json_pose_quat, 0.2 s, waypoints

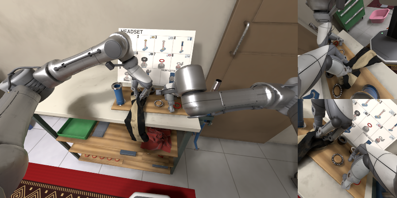R 524 -48 13, 1 1 -100, 98 17 1, 30, tips 14 18 122, 16 83 124, 7 47 80, -11 44 71. L 525 90 46, 2 21 -98, 17 96 21, 0, tips 18 -46 134, 27 -56 136, 5 -54 136, -11 -52 132. Base. Head 5 42. Camera 136 8 392, 74 7 -67, 9 -100 0
{"right": {"position": [0.524, -0.048, 0.013], "rotation": [0.001, 0.643, 0.766, 0.005], "gripper": 0.030, "thumb": [0.014, 0.018, 0.122], "index": [0.016, 0.083, 0.124], "middle": [0.007, 0.047, 0.080], "ring": [-0.011, 0.044, 0.071]}, "left": {"position": [0.525, 0.090, 0.046], "rotation": [0.000, -0.088, -0.990, -0.108], "gripper": 0.000, "thumb": [0.018, -0.046, 0.134], "index": [0.027, -0.056, 0.136], "middle": [0.005, -0.054, 0.136], "ring": [-0.011, -0.052, 0.132]}, "base": [0.000, 0.000, 0.000], "head": [0.088, 0.732]}

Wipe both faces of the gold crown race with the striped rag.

{"right": {"position": [0.524, -0.049, 0.006], "rotation": [0.001, 0.643, 0.766, 0.001], "gripper": 0.029, "thumb": [0.014, 0.020, 0.124], "index": [0.016, 0.084, 0.125], "middle": [0.007, 0.047, 0.079]}, "left": {"position": [0.523, 0.079, 0.045], "thumb": [0.024, -0.088, 0.109], "index": [0.018, -0.027, 0.121], "middle": [0.005, -0.039, 0.128], "ring": [-0.011, -0.053, 0.132]}}
